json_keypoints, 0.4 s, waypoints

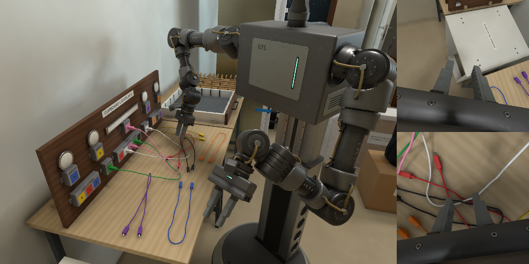R 224 -454 905, 36 -2 -93, -5 -100 0, 32. L 542 180 1068, 66 9 -75, 13 -99 0, 32. Base. Camera 858 527 1572, -53 -69 -49, -79 61 0
{"right": {"points": [181.4, -451.8, 1017.6, 225.3, -428.5, 905.3, 222.8, -480.2, 905.5]}, "left": {"points": [463.0, 169.7, 1157.5, 545.7, 154.7, 1068.1, 538.9, 206.1, 1068.2]}, "base": [0.0, 0.0, 0.000]}

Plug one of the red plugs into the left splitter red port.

{"right": {"points": [184.2, -452.9, 1019.7, 229.7, -429.5, 908.1, 227.1, -481.2, 908.2]}, "left": {"points": [463.4, 169.3, 1157.5, 546.0, 154.4, 1068.0, 539.2, 205.8, 1068.2]}}
